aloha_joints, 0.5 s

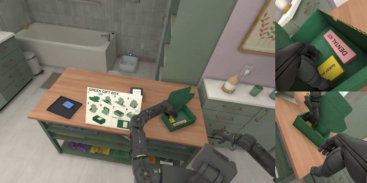R joints 100 84 -81 132 92 -59 16, 428 -235 173, 11 8 -99, 80 58 14, 40, tips 13 13 104, 18 66 106, 3 66 105, -10 66 102, -23 68 92. L joints 91 23 -97 68 101 -51 -14, 632 36 42, -3 4 -100, -56 83 5, 67, tips 13 1 105, 18 -78 105, 4 -79 106, -11 -78 102, -23 -78 90. Torso joints 610. Base. Camera -179 261 1074, 71 8 -70, 18 -98 8
[1.589, 0.395, -1.691, 1.184, 1.766, -0.885, -0.247, 0.83, 0.013, 0.001, 0.105, 0.018, -0.078, 0.105, 0.004, -0.079, 0.106, -0.011, -0.078, 0.102, -0.023, -0.078, 0.090, 1.738, 1.462, -1.419, 2.302, 1.601, -1.029, 0.277, 0.50, 0.013, 0.013, 0.104, 0.018, 0.066, 0.106, 0.003, 0.066, 0.105, -0.010, 0.066, 0.102, -0.023, 0.068, 0.092, 0.610, 0.000, 0.000, 0.000]

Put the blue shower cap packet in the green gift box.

[1.720, 0.643, -1.639, 1.506, 1.750, -0.821, -0.089, 0.84, 0.013, 0.001, 0.105, 0.018, -0.079, 0.105, 0.004, -0.080, 0.106, -0.011, -0.079, 0.102, -0.024, -0.080, 0.090, 1.740, 1.461, -1.417, 2.302, 1.602, -1.032, 0.278, 0.50, 0.013, 0.013, 0.104, 0.018, 0.066, 0.106, 0.003, 0.066, 0.105, -0.010, 0.065, 0.102, -0.023, 0.068, 0.092, 0.609, 0.000, 0.000, 0.000]
